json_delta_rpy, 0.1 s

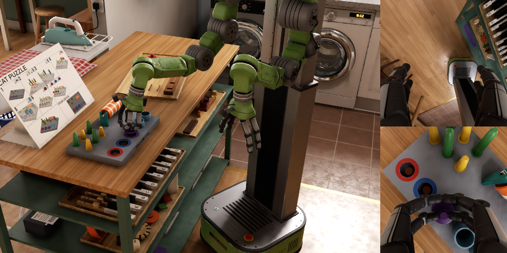R 626 -126 61, 34 -4 -94, -12 -99 0, 0, tips 18 -9 130, 18 4 130, -18 16 130, -18 -16 130. L 424 310 175, 0 0 -100, 0 -100 0, 126, tips 18 74 147, 18 -74 147, -18 -74 147, -18 74 147. Base. Camera 1307 1260 1016, -49 -69 -53, -82 58 1

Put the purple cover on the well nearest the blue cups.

{"right": {"position": {"x": -0.2, "y": 0.9, "z": -2.8}, "rotation": {"roll": -0.5, "pitch": -0.1, "yaw": 0.0}}}
